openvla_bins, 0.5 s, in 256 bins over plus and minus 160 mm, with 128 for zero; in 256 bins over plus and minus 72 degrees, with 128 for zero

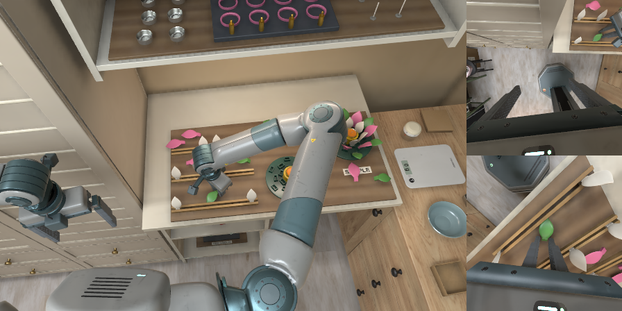R -51 120 1202, 10 43 90, -73 -58 36, 23. L -364 179 837, 4 50 86, 96 -24 10, 128. Base. Camera 1120, -4 -50 -86

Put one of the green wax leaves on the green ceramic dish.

128 128 128 128 128 128 33 128 128 128 128 128 128 255 128 128 128
